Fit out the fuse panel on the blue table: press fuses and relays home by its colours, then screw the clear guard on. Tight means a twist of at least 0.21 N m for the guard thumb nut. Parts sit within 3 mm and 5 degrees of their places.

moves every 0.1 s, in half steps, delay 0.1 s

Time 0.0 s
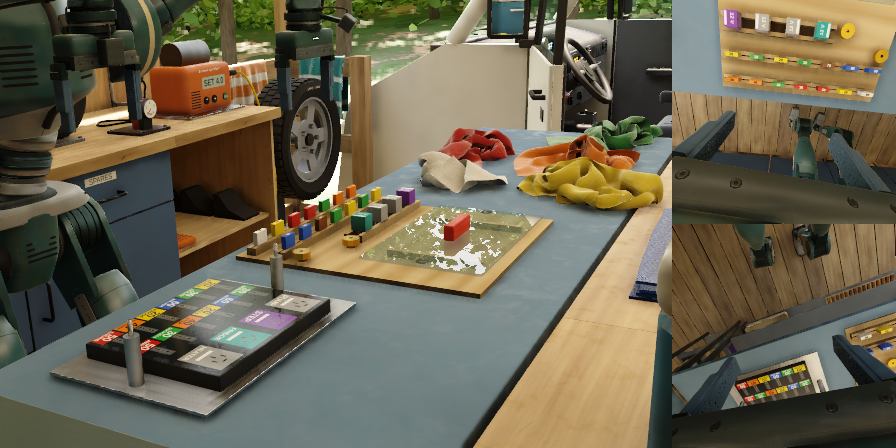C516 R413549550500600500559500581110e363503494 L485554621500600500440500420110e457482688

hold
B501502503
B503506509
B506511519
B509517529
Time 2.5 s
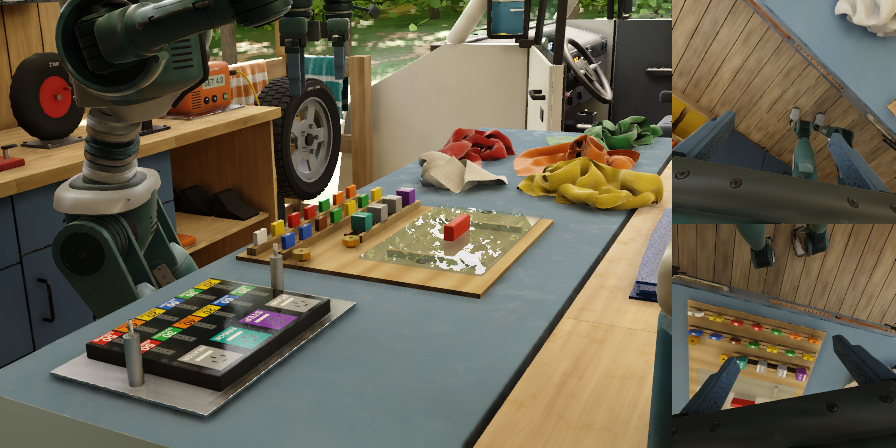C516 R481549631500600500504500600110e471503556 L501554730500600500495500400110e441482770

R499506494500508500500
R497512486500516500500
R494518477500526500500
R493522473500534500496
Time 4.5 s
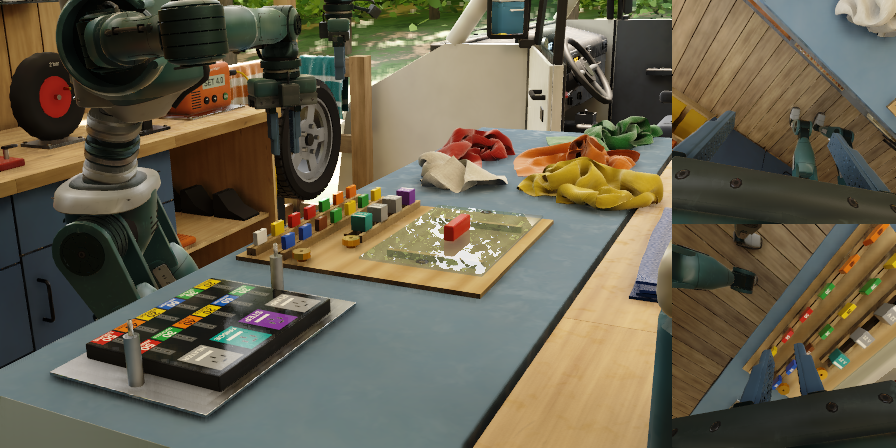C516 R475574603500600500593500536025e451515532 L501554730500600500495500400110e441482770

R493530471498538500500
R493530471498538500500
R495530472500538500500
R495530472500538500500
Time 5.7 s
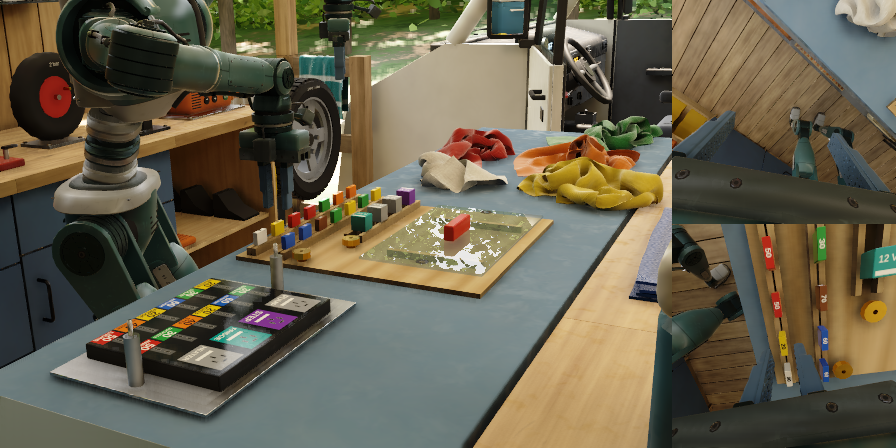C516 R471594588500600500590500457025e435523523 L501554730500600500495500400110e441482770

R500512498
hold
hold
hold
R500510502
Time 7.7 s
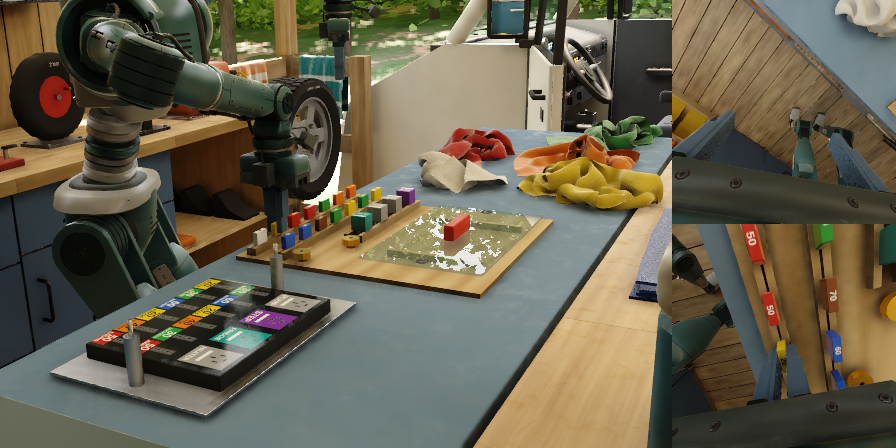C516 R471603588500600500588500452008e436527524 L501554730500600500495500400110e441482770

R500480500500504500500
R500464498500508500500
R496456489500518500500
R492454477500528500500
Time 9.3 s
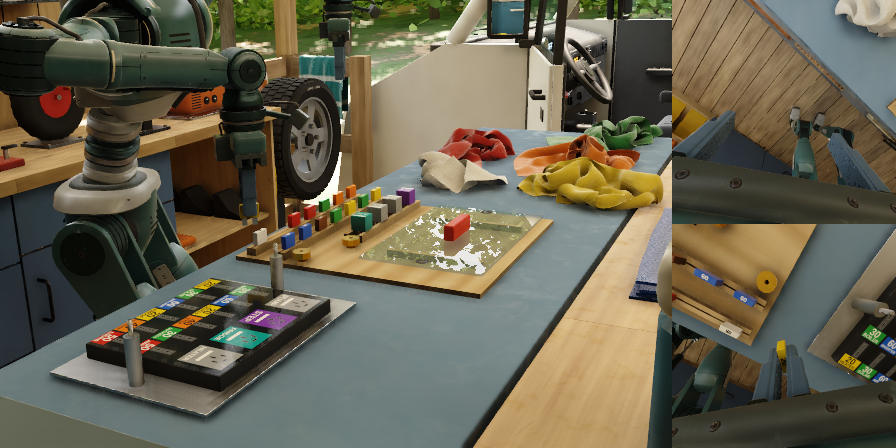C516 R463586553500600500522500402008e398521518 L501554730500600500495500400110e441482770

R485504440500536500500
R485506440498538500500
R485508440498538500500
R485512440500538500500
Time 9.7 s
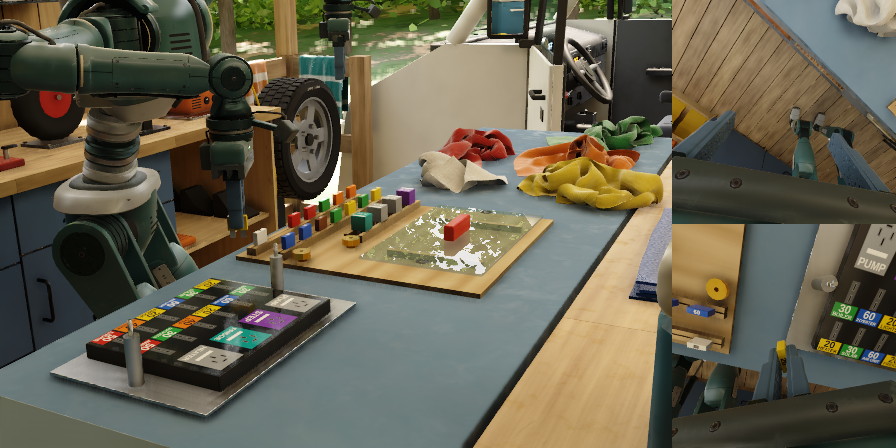C516 R460587541500600500495500400008e389522519 L501554730500600500495500400110e441482770

R485514442500536500500
R486518444500536500500
R486522446498536500500e483504507
R487526452498534500500e489506504
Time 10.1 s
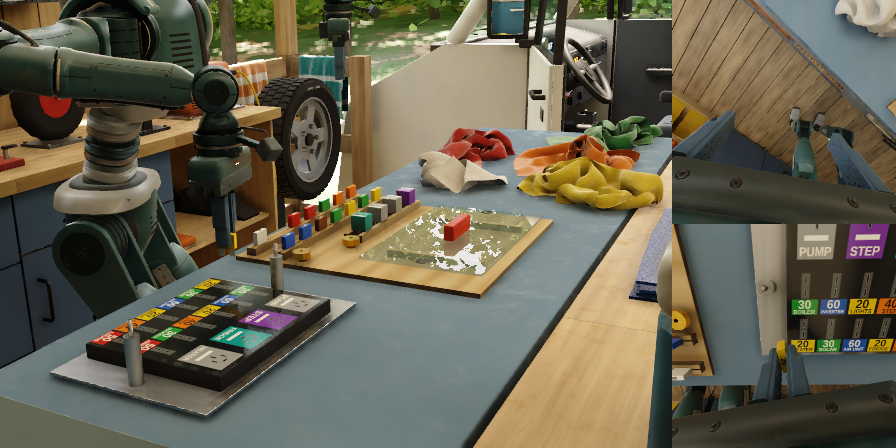C516 R457590528500600501468500405008e384521521 L501554730500600500495500400110e441482770

R492526467500528500500
R495524483500520500500
R499514494
R500504498
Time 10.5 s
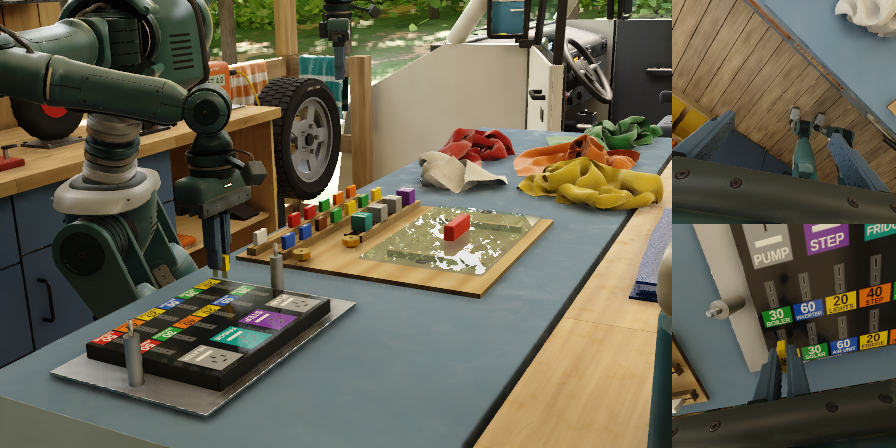C516 R455596522499600500452500412008e383522521 L501554730500600500495500400110e441482770

R500500500
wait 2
R504504499
R506508499
R506510499500500498500
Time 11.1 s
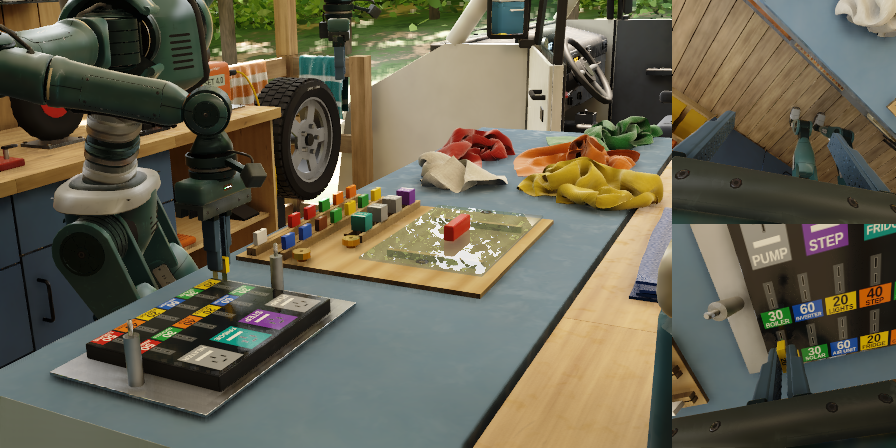C516 R456596522500600500452500412008e383522521 L501554730500600500495500400110e441482770

R502512500
R500514500
R500518500
R500522500
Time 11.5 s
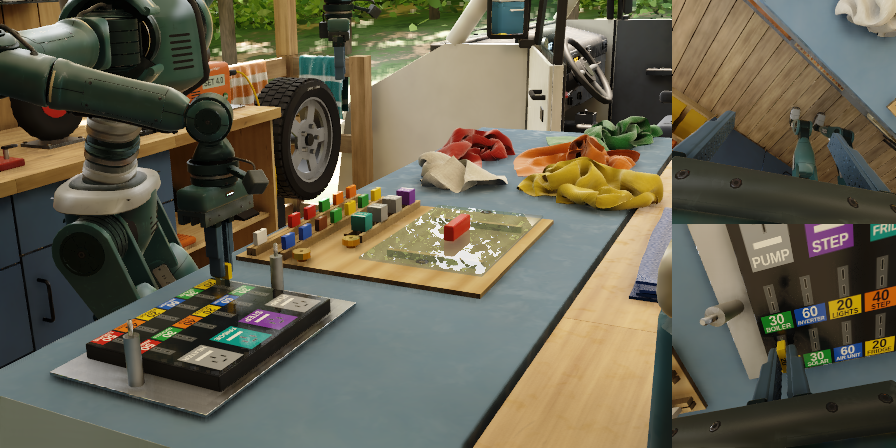C516 R456599522500600500452500412008e384522521 L501554730500600500495500400110e441482770

R500528500
R500532500
R500534500
R500532500
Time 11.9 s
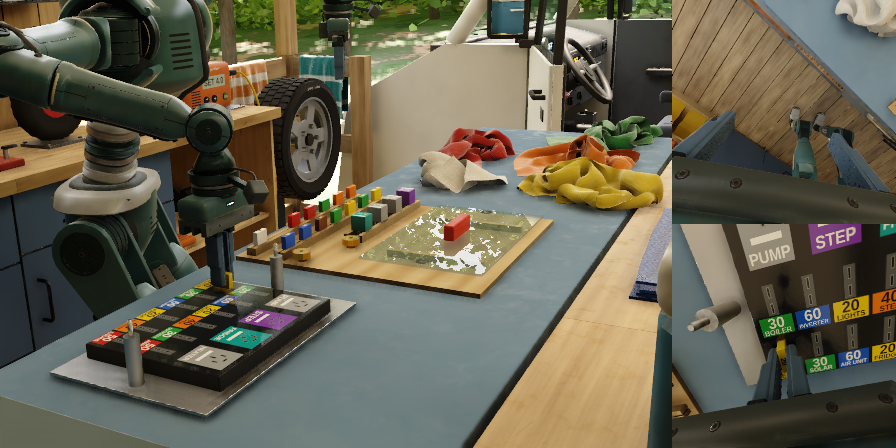C516 R456602522500600500452500412008e385522520 L501554730500600500495500400110e441482770

hold
hold
hold
R500514500
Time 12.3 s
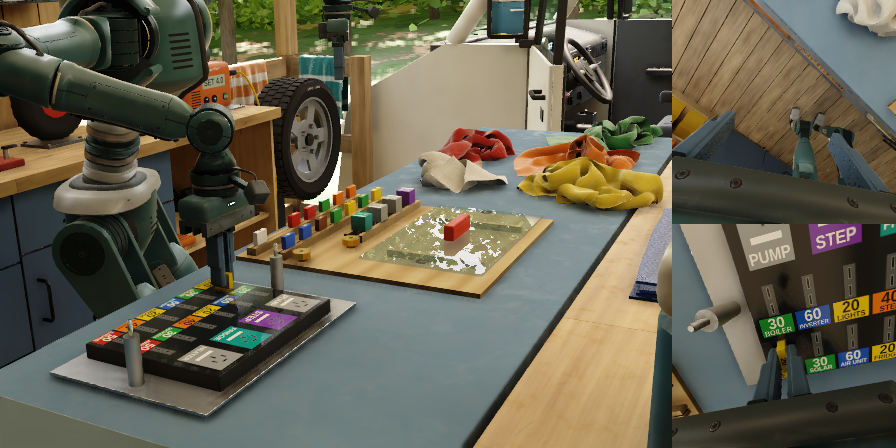C516 R456602522500600500452500412008e386522520 L501555731500600500495500400110e441482770

R500500500
R500496500
hold
hold
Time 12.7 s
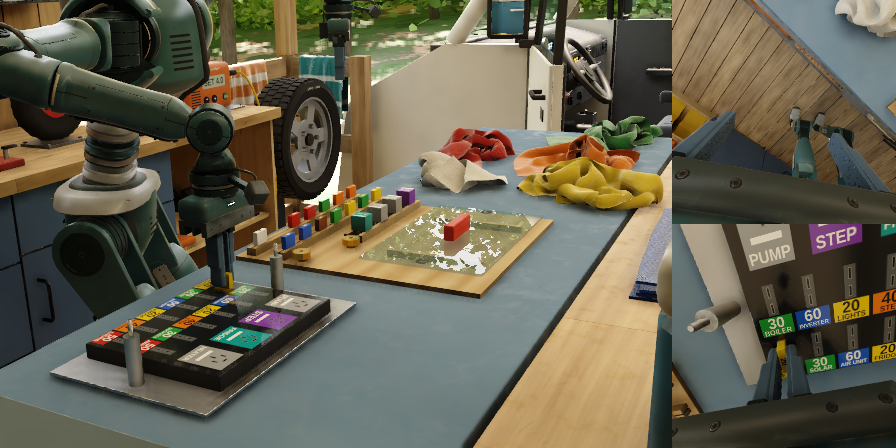C516 R456602522500600500452500412008e385522521 L502554730500600500495500400110e441483770

hold
R500496500500500500517
hold
hold
hold
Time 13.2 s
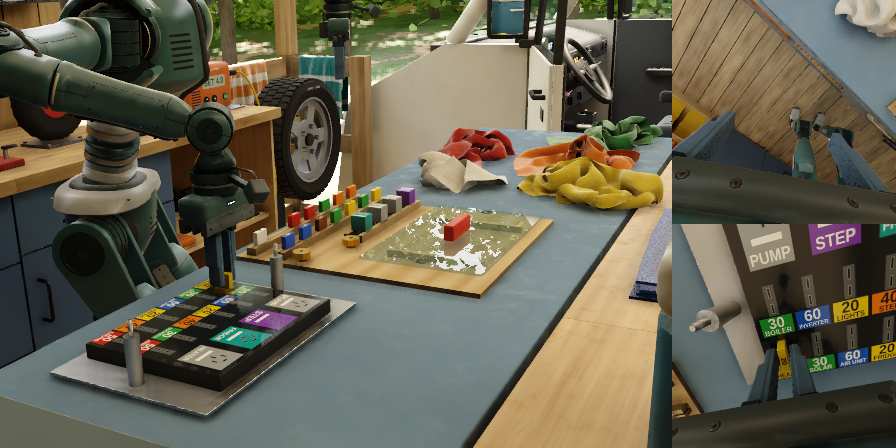C516 R456601522500600500452500412019e385521521 L502554730500600500495500400110e441482770

R500498500
R500482500e492506503
R501462504500496500500e489508504
R509452517500486500500
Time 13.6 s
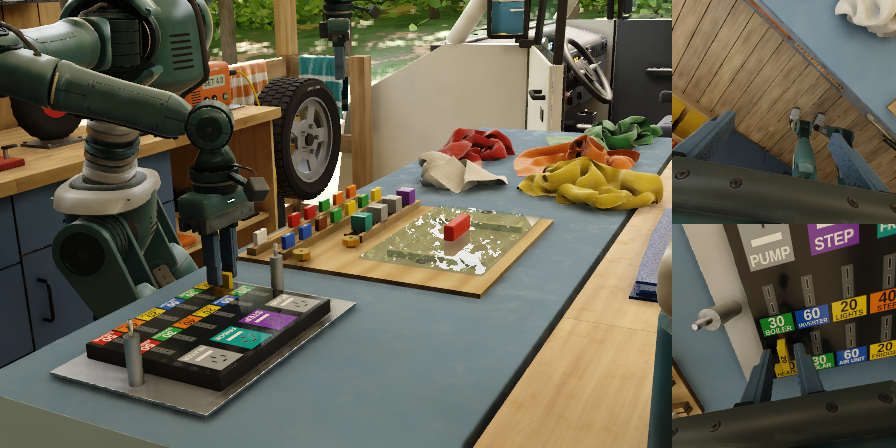C516 R456600522500600500452500412025e384522521 L502554730500600500495500400110e441482770

R519454535500474500500
R526462552500466500500
R532470565500462500500
R536478573500462502500
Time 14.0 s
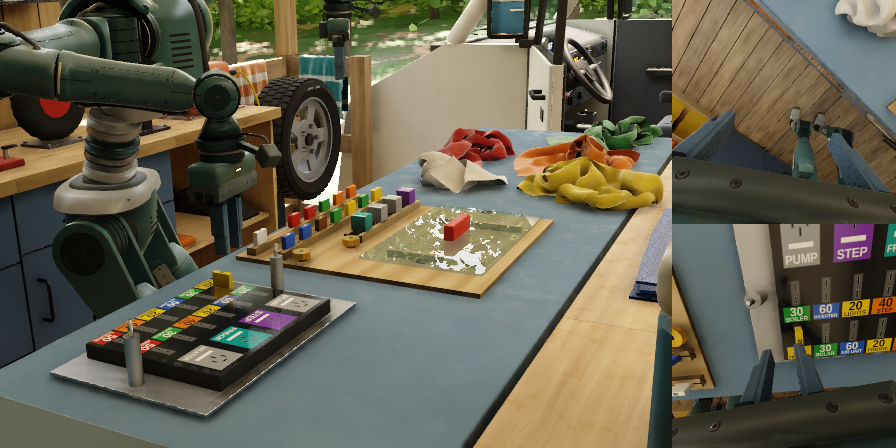C516 R460590528501600500466500406025e385522520 L502554730500600500495500400110e441482770

R538484574500462502500
R538490574500462500500
R538492574500462500500
R538494574500462500500
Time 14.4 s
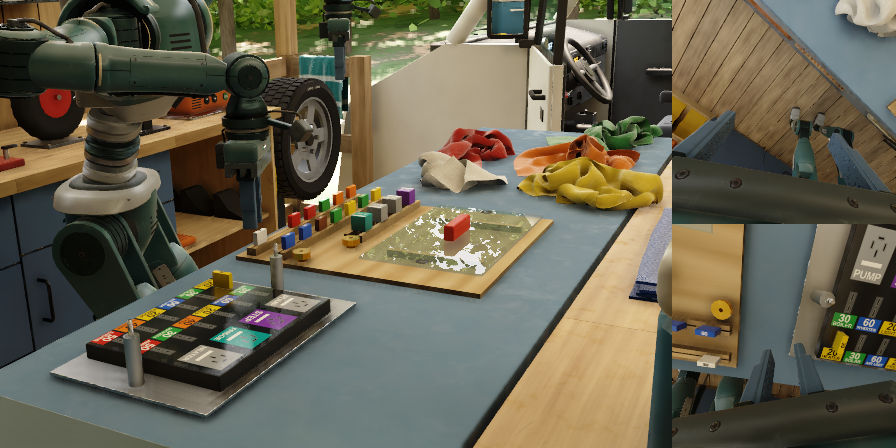C516 R467587544500600500494500400025e397522518 L502554730500600500495500400110e441482770

R538496574502462500500
R538498574502462500500
R538498574500462500500
R538500574500460500500e585494511
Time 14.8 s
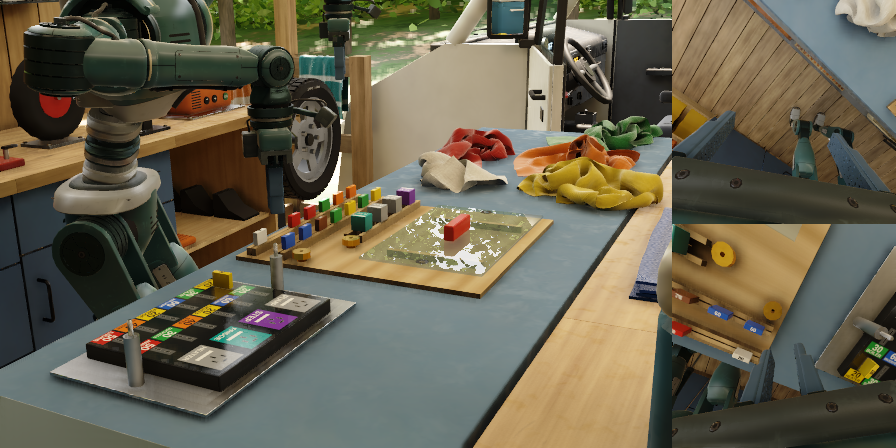C516 R474586560500600500521500402025e412522518 L501554730500600500495500400110e441482770

R538502574500462500500e586492515
R538506574500462500500e587496521
R538508574500462500500e584502525
R538508574502462500500e581500530
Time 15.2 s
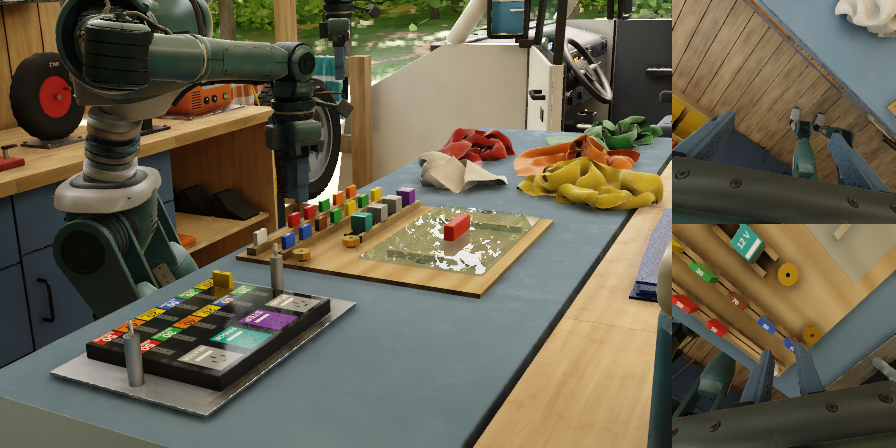C516 R482586575499600500548500412025e431521521 L501555730500600500495500400110e441482770

R536510575502462500500e580498536
R536514575500462500500
R538518572500462498500
R535526569502462498500
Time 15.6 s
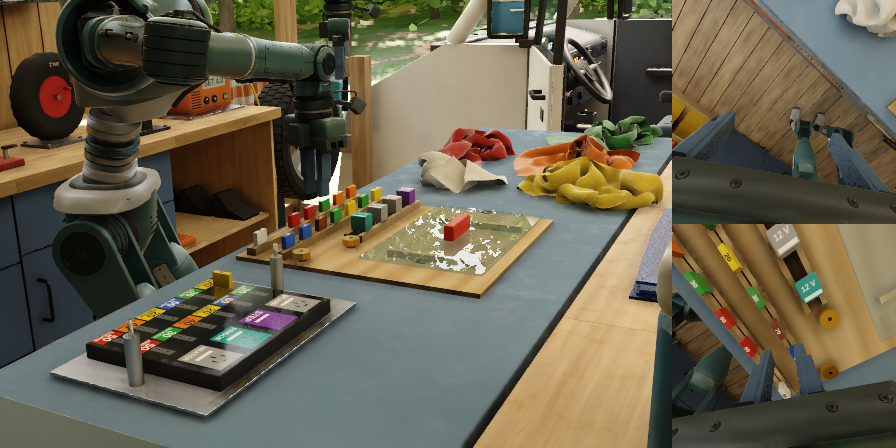C516 R489588591499600500570500429025e448521530 L501554730500600500495500400110e441482770

R529532560502466500500
R520534541500472500500
R512530522500480500500
R506518509
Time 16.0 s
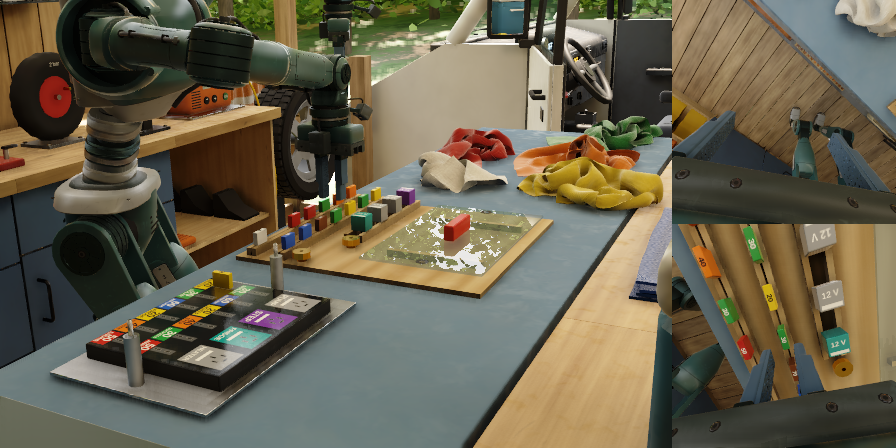C516 R495595603500600500585500448025e460524539 L502554730500600500495500400110e441482770

hold
hold
hold
hold
R500512498
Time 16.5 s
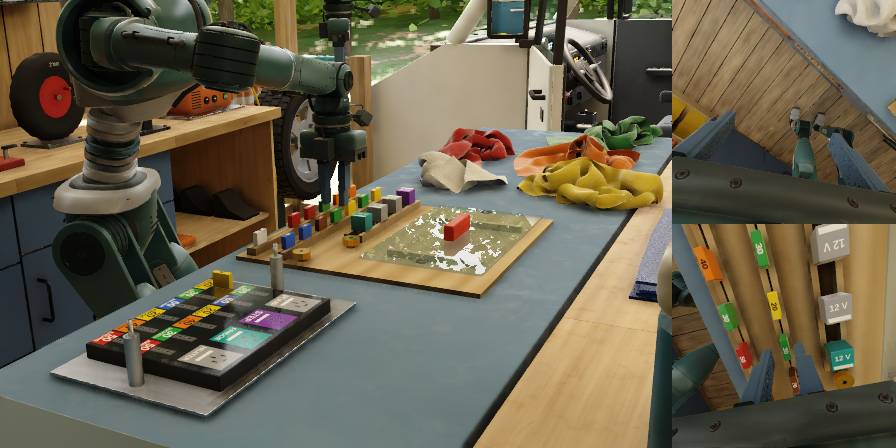C516 R496597605500600500588500452025e461525540 L501554730500600500495500400110e441482770

R499522496
R501530496
R502528498502498498500
R500520500
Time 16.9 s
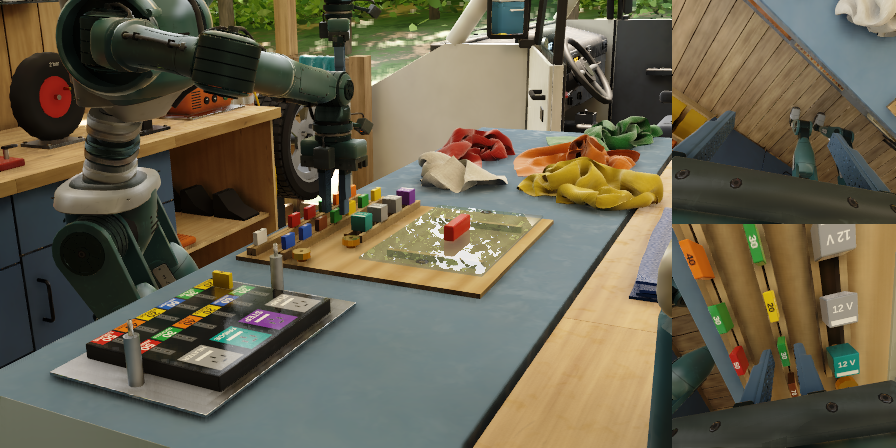C516 R496601604500600500588500452025e461527540 L501554730500600500495500400110e441482770

R500508500500500500500
hold
hold
R500500500
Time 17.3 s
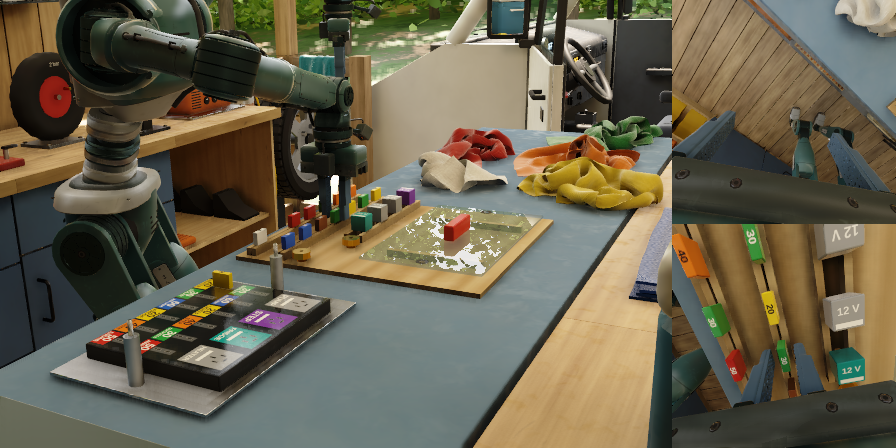C516 R496603604500600501588500452025e461528540 L502554730500600500495500400110e441482770

R500500500500500500475
hold
hold
hold
hold
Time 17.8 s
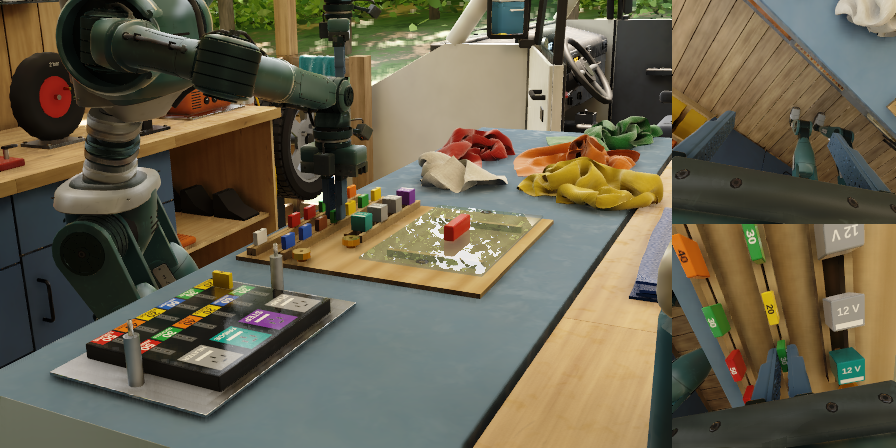C516 R496603604500600501588500452009e461528540 L501554730500600500495500400110e441482770

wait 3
R500488500500502500500
R498470498500506500500
R494452487500514500500
R482444467500524500500
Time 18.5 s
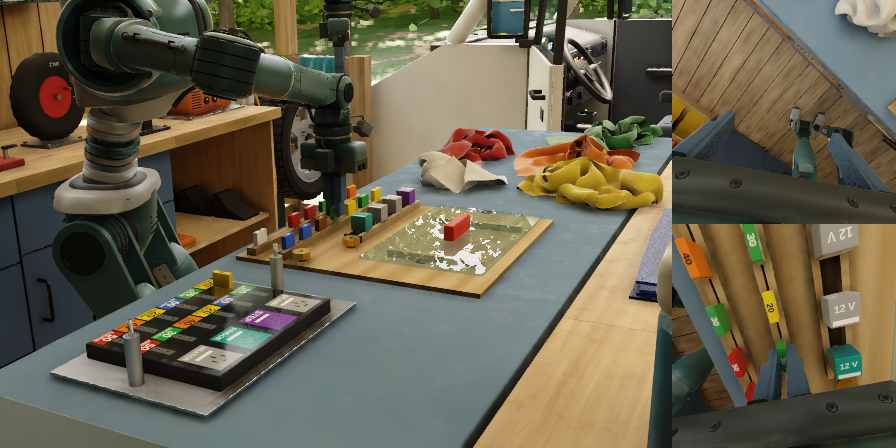C516 R496601604500600501587500450008e460527540 L502554730500600500495500400110e441482770

R471448444500532500500e447470455
R465458431500536500500
R462468424500538500500
R459474420500538502500
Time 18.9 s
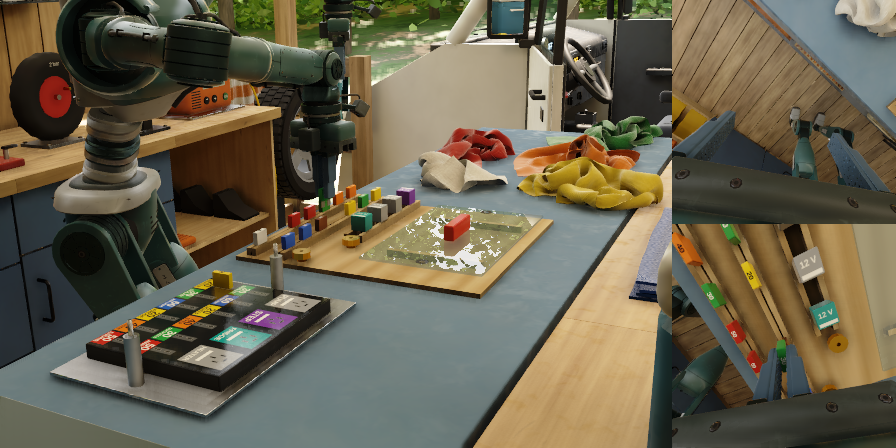C516 R491590594501600501575500433008e450522531 L501554730500600500495500400110e441482770

R459480420500536502500
R459484420500536500500
R457488418498538500500
R456490417498538500500
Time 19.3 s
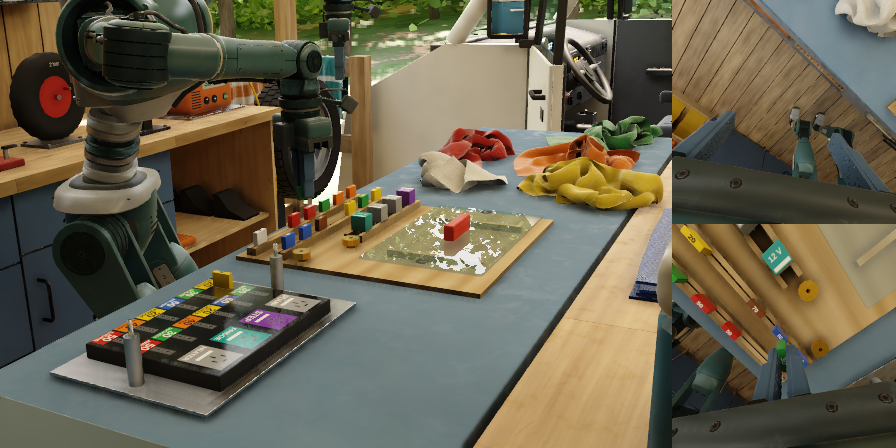C516 R483585577500600501554501416008e431521522 L502554730500600500495500400110e441482770

R459492418500538502500
R459494418500536502500
R457498418500536500500
R457500418500538500500
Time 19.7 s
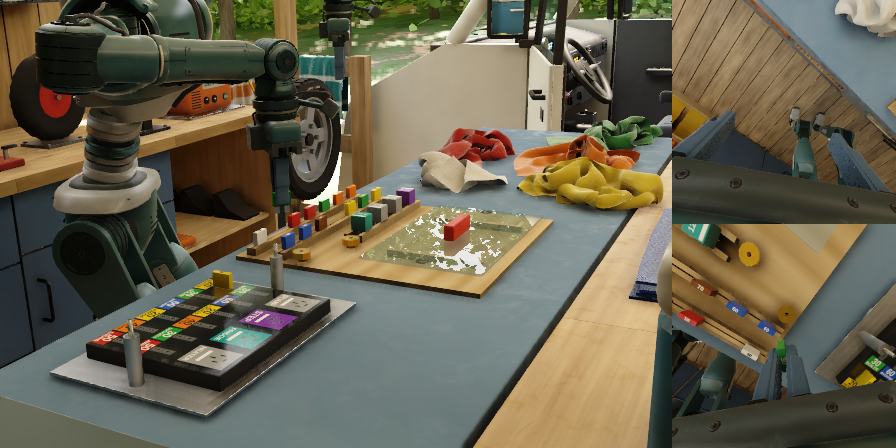C516 R474584560500600501529501404008e412521518 L501554730500600500495500400110e441482770

R458502416498538500500
R459506418498538500500e426508509
R457510418500538500500e431510513 Le498506502
R457510418500538500500e438506515
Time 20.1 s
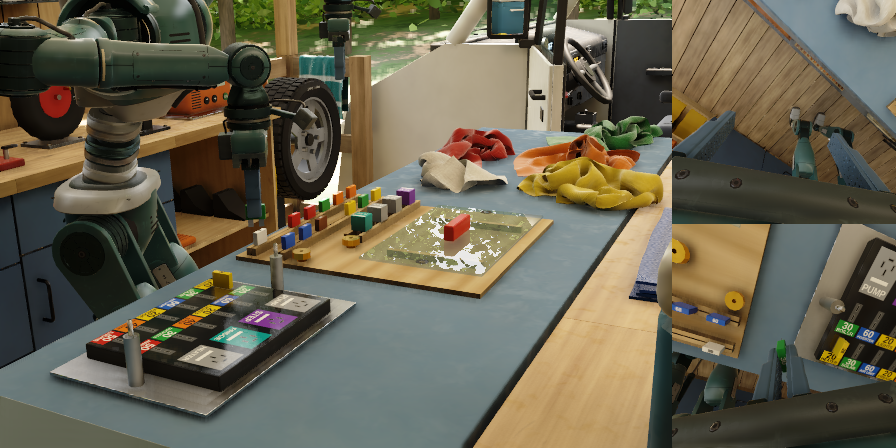C516 R466584542501600500502500400008e394522519 L501554730500600500495500400110e441483770

R459514418500536500500e450502515
R459522420500536502500e458506514
R462530426500536500500
R465538431498536500500
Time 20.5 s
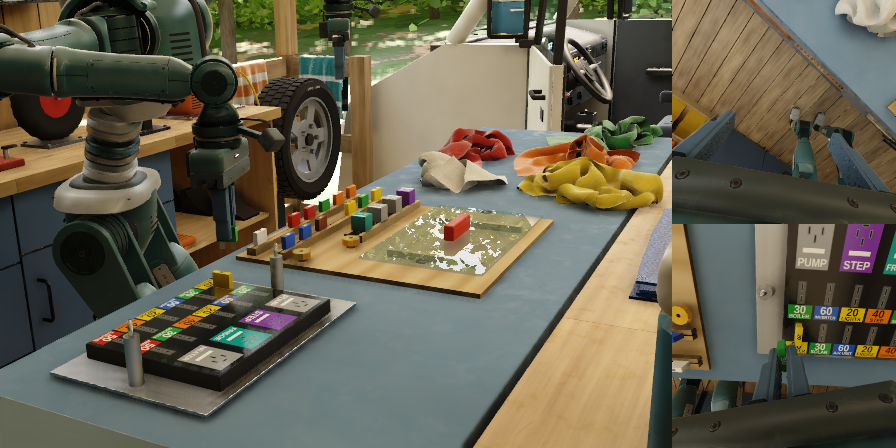C516 R457587525500600501475501403008e382523521 L501554730500600500495500400110e441483770

R472540446498532500500
R484540468498524500500
R494530487500514500500
R499514496
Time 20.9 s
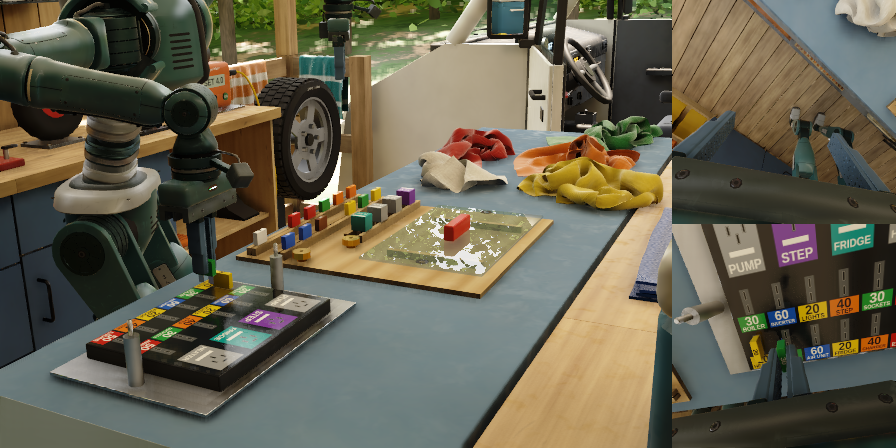C516 R452595514500600500454500411008e379523523 L501554730500600500495500400110e441483770

hold
hold
hold
R500502500
R500506500498500500500
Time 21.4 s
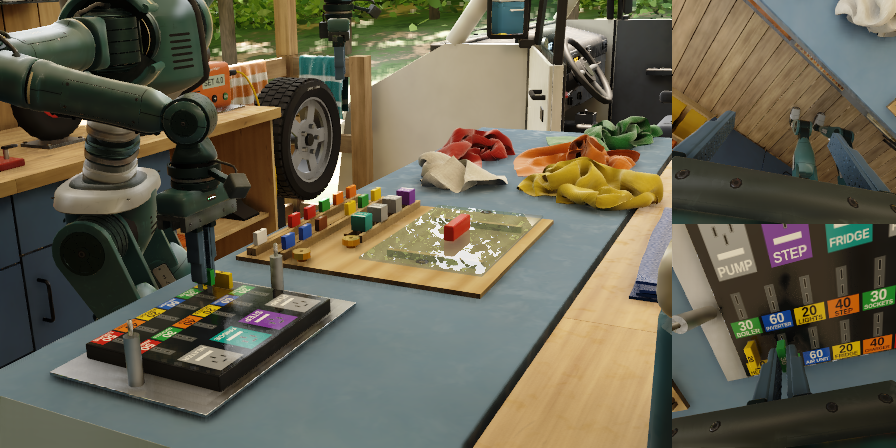C516 R451597513500600500452500412008e379523523 L502554730500600500495500400110e441483770

R500512500
R500518502
R500524500
R500528500
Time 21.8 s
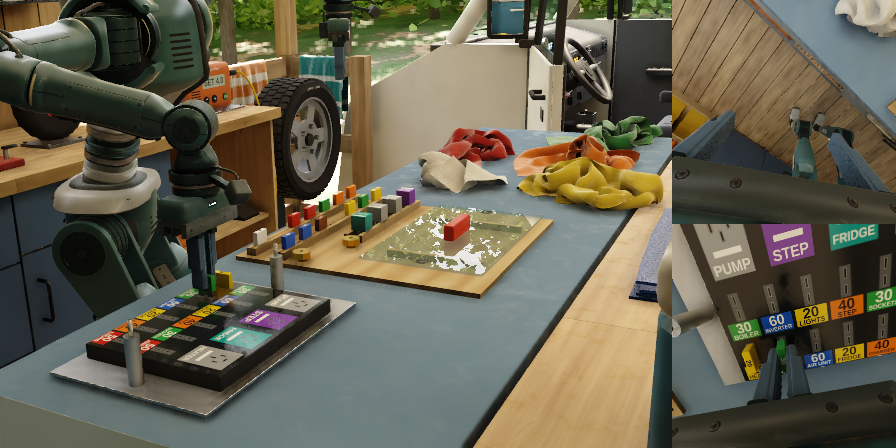C516 R451600513500600500452500412008e380522522 L501554730500600500495500400110e441483770

R500532500
R500534500
R500530498
hold
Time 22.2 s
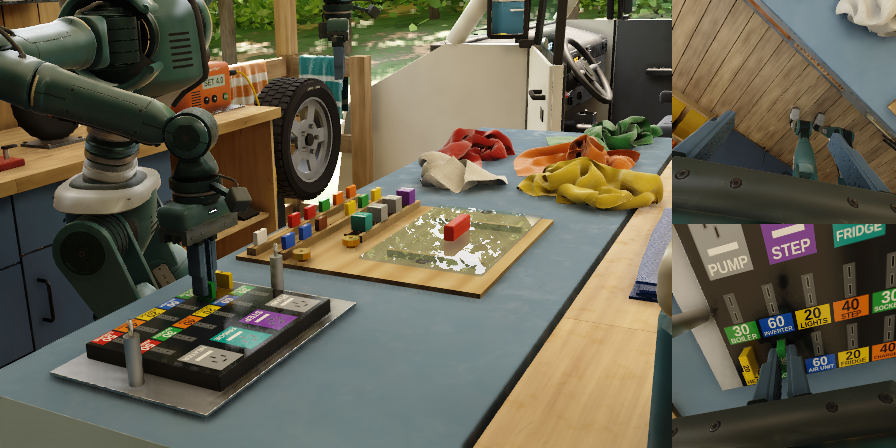C516 R451602513500600499452499412008e381522522 L501554731500600500495500400110e441483770

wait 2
R500514500e500506500
R500500500e494510503
R500496500e494502501
Re502496500
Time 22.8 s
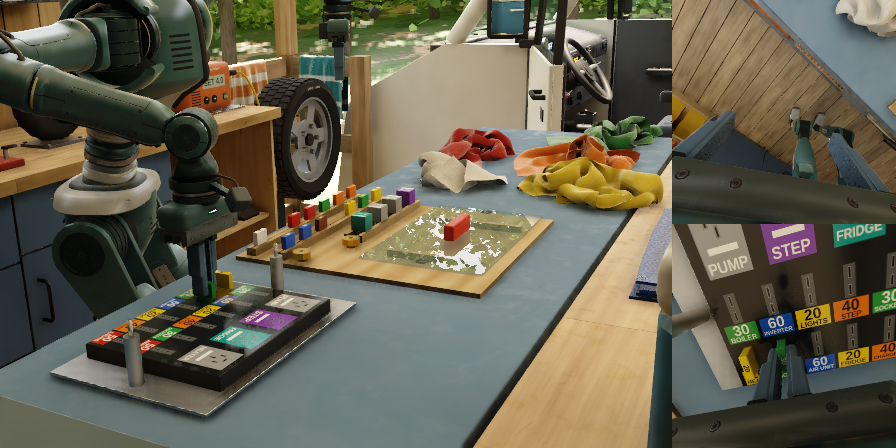C516 R451602513500600499452500412008e380523522 L501555730500600500495500400110e441483770

hold
hold
R502496500500500500517
hold
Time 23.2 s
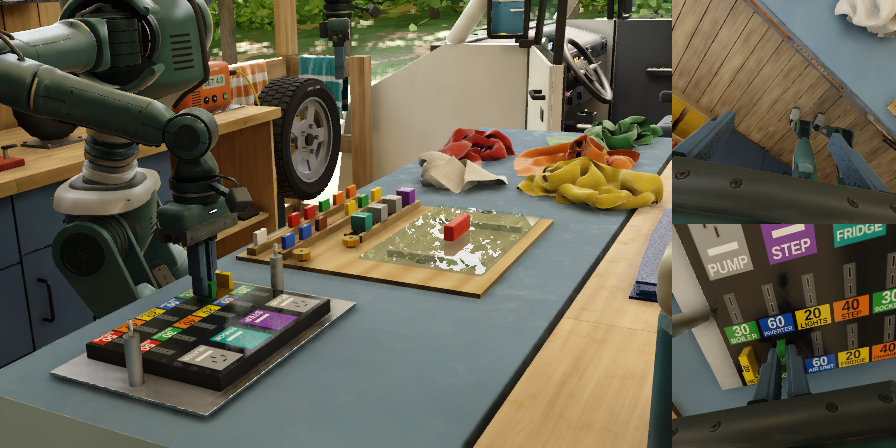C516 R451602513500600500452500412008e380523522 L502554730500600500495500400110e441483770

hold
R498500500
R498498500
R498482500
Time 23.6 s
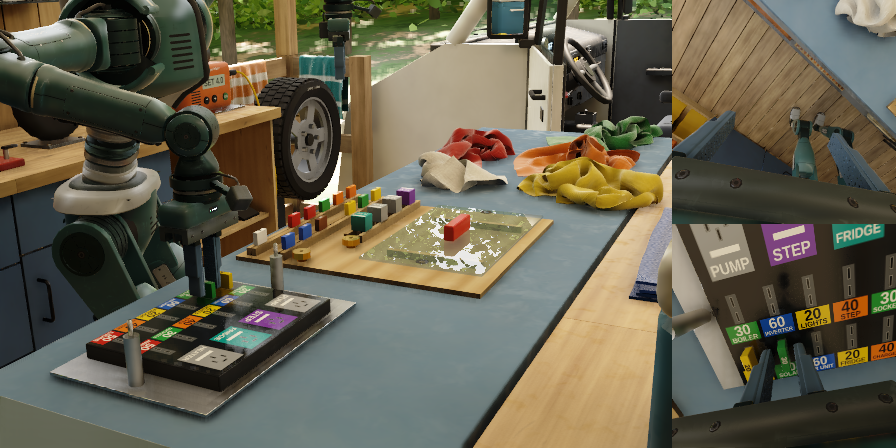C516 R452601513500600500452500412025e380523522 L502554730500600500495500400110e441483770

R500464502500496500500
R504458511500486500500
R510464523500474500500
R516472534500466500500
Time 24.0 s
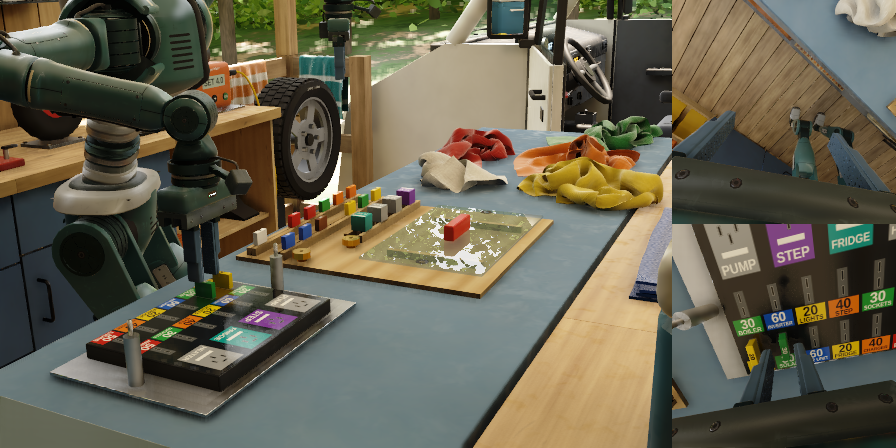C516 R452595514500600499455500410025e379522523 L501554730500600500495500400110e441483770

R520478543500462500500e514508497
R523484549500462500500
R525488550502462500500
R524492551500462502500
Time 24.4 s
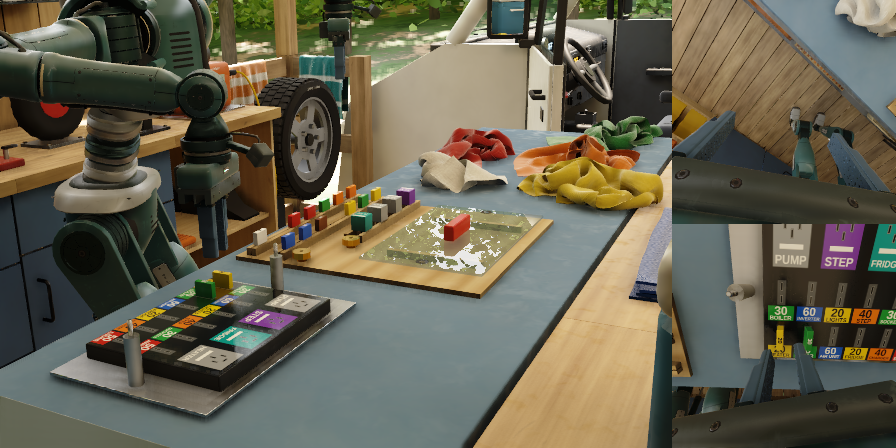C516 R456590523501600499480500402025e381523522 L502554730500600500495500400110e441482770

R524492551500462500500
R524496551500462500500
R524498551502462500500
R525498550502462500500
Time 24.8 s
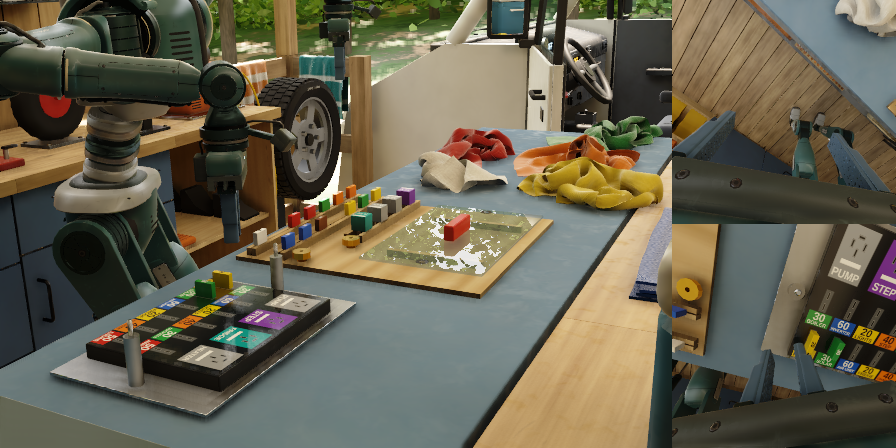C516 R460589533500600500508500400025e387522520 L501554730500600500495500400110e441482770

R525498550500462500500
R524500551500462500500
R524502551500462500500
R524504551500462500500
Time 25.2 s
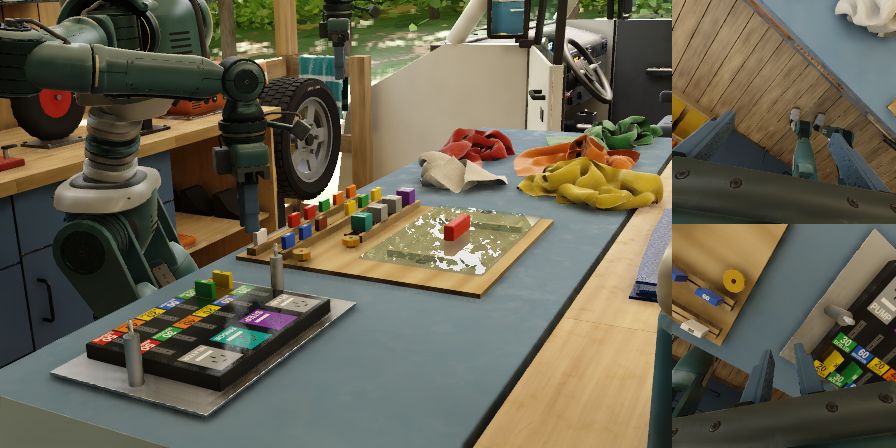C516 R465588544500600500535500406025e395521518 L501554730500600500495500400110e441482770

R526506552500462500500
R524508553502462500500
R524510551502462500500
R523512549500462500500
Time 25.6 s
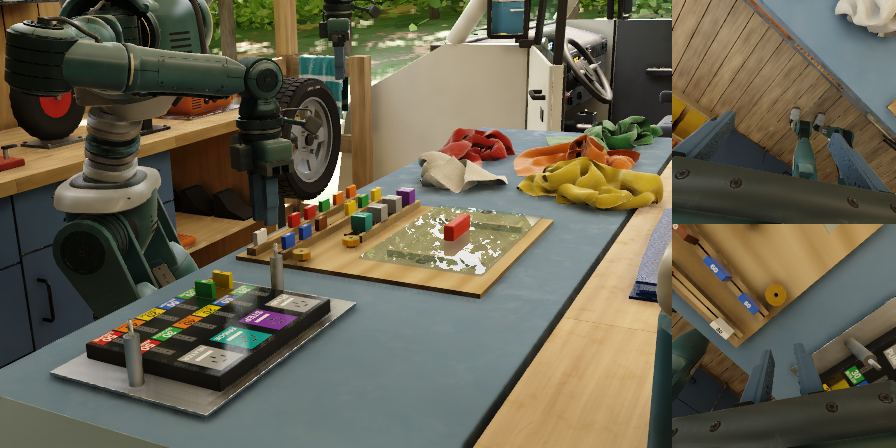C516 R470589555500600500559500420025e406521518 L502554730500600500495500400110e441482770

R523514549500462500500
R520520545500462500500
R519524539500466500500
R513524526500472500500
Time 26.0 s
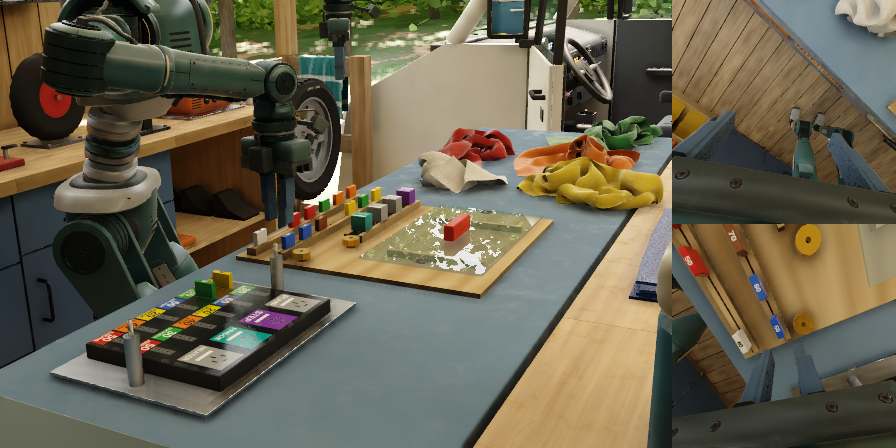C516 R474593565500600500579500439025e417522518 L502554730500600500495500400110e441482770

R507522515502480498500
R503514506502490498500
hold
R500500500
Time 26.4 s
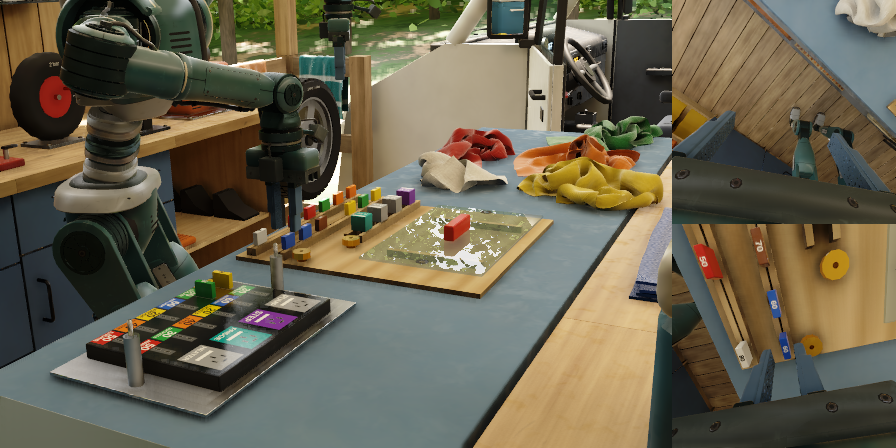C516 R476597569500600501588500452025e422523519 L501554730500600500495500400110e441482770

hold
R500502500
R500510498
R502520498498500502500
R502526500
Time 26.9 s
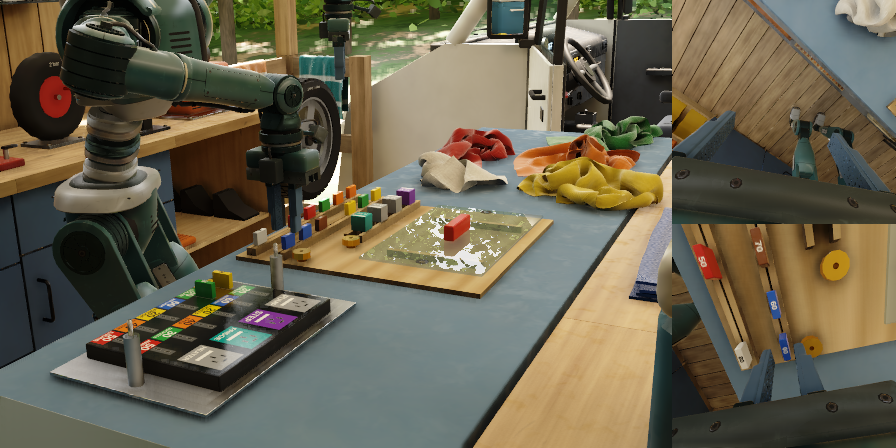C516 R476598569501600501588500452025e422523519 L501554730500600500495500400110e441482770

R502528500
R500520500
hold
hold
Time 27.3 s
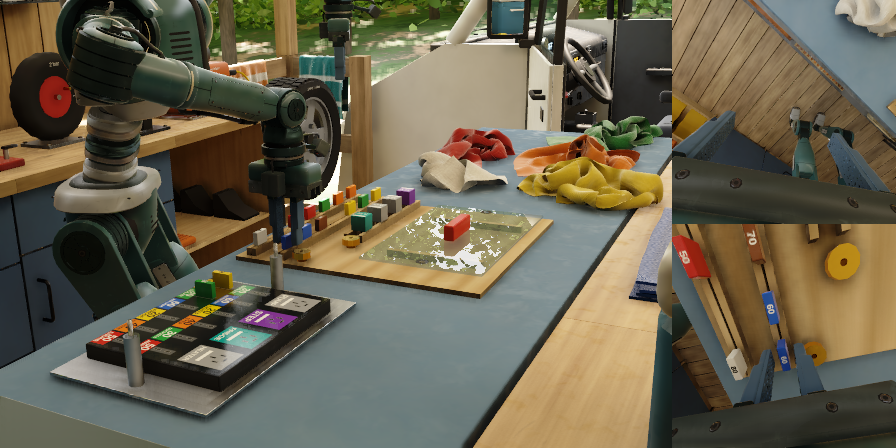C516 R476603569499600500588501452025e424524520 L502554730500600500495500400110e441482770

R500500500500500500475
hold
hold
hold
